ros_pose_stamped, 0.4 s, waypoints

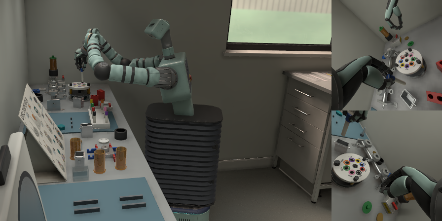R 677 -192 204, 0 0 -100, 77 64 0, 0, tips 14 34 104, 18 45 105, 4 44 104. L 600 35 221, -1 1 -100, -88 48 2, 8, tips 13 -29 104, 21 -49 105, 6 -50 105. Base. Camera -25 2100 713, 6 -95 -32, -99 -8 6
right_pose: {position: {x: 0.6770, y: -0.1924, z: 0.2040}, orientation: {x: -0.424, y: -0.906, z: 0.001, w: 0.001}}
right_gripper: {position: 0.0000}
right_thumb: {thumb_x: 0.0136, thumb_y: 0.0340, thumb_z: 0.1041}
right_index: {index_x: 0.0176, index_y: 0.0446, index_z: 0.1046}
right_middle: {middle_x: 0.0040, middle_y: 0.0437, middle_z: 0.1042}
left_pose: {position: {x: 0.5998, y: 0.0349, z: 0.2208}, orientation: {x: 0.510, y: -0.860, z: -0.006, w: 0.005}}
left_gripper: {position: 0.0076}
left_thumb: {thumb_x: 0.0132, thumb_y: -0.0294, thumb_z: 0.1037}
left_index: {index_x: 0.0206, index_y: -0.0493, index_z: 0.1052}
left_middle: {middle_x: 0.0055, middle_y: -0.0499, middle_z: 0.1047}
base: {forward: 0.0000, left: 0.0000, turn_left: 0.000}

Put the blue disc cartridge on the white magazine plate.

right_pose: {position: {x: 0.6770, y: -0.1929, z: 0.2044}, orientation: {x: -0.424, y: -0.906, z: 0.001, w: 0.001}}
right_thumb: {thumb_x: 0.0137, thumb_y: 0.0343, thumb_z: 0.1041}
right_index: {index_x: 0.0175, index_y: 0.0448, index_z: 0.1043}
right_middle: {middle_x: 0.0040, middle_y: 0.0436, middle_z: 0.1042}
left_pose: {position: {x: 0.6627, y: -0.0392, z: 0.2173}, orientation: {x: 0.553, y: -0.833, z: -0.001, w: 0.002}}
left_gripper: {position: 0.0000}
left_thumb: {thumb_x: 0.0151, thumb_y: -0.0391, thumb_z: 0.1006}
left_index: {index_x: 0.0190, index_y: -0.0437, index_z: 0.1033}
left_middle: {middle_x: 0.0051, middle_y: -0.0455, middle_z: 0.1025}
